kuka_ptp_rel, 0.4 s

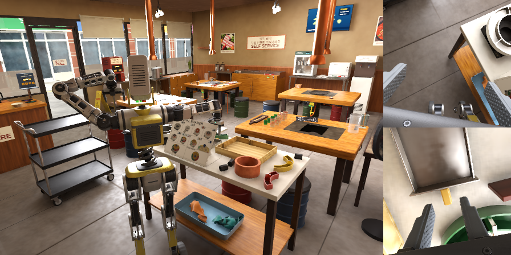R joints 98 81 -125 58 -74 69 36, 345 -652 76, 0 0 -100, 88 47 0, 36. L joints 152 48 -96 124 119 -88 67, 320 139 457, 49 -9 -87, -17 -98 0, 110. Torso joints 473. Base. Camera -1380 190 798, 89 -32 -33, -34 -94 -3

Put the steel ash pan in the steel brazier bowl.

R: PTP_REL {A1 -8.97, A2 -3.38, A3 -1.13, A4 -3.32, A5 7.11, A6 -7.64, A7 -2.18}
